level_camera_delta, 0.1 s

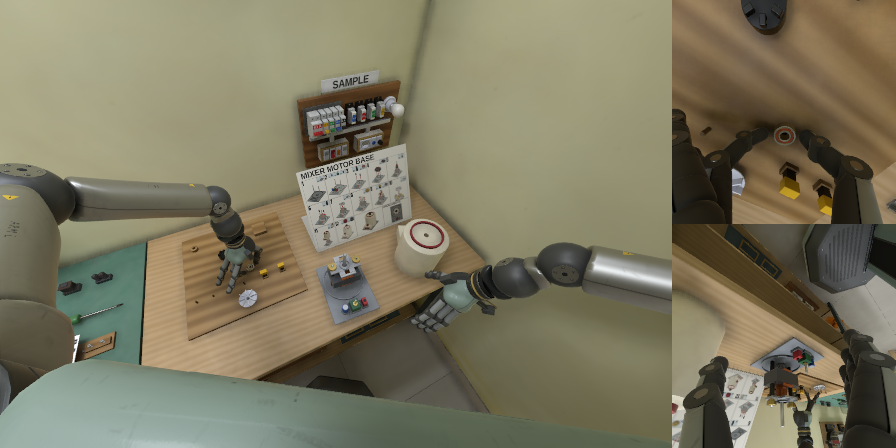R 244 624 243, -44 88 17, -36 -1 -93, 126, tips 0 -76 145, 23 74 147, 0 74 147, -23 74 146. L -299 723 395, -2 100 -2, 60 2 80, 34, tips 0 27 145, 23 -103 129, 0 -25 147, -23 -99 132. Base. Head 7 51. Camera 1572, 0 78 63, 100 0 0

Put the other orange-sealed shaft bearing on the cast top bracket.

R500500500t500500500i500500500m500501500r500499500 L500500500500500500497t500498500i500500500m500503500r500497497 B500500500
